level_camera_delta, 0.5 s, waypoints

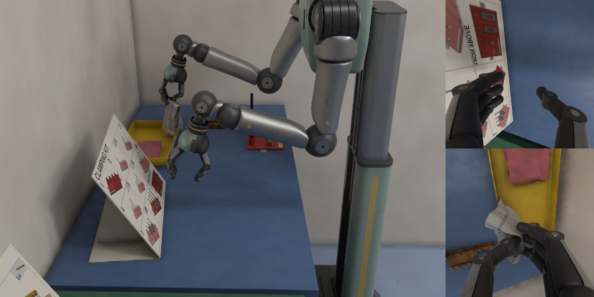R -227 692 1902, -29 96 2, -96 -29 6, 0, tips 0 -7 143, 23 4 145, 0 11 148, -23 4 145. L -126 733 1350, -27 96 -3, 96 27 -5, 56, tips 0 38 145, 23 -36 147, 0 -36 146, -23 -36 147. Base. Camera 1699, -1 43 90, 100 2 0

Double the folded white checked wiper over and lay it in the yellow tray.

R421592499500500491499t500504498i500499499m500493497r500499499 L500500500500500500501t500500500i500500500m500500500r500500500 B500500500
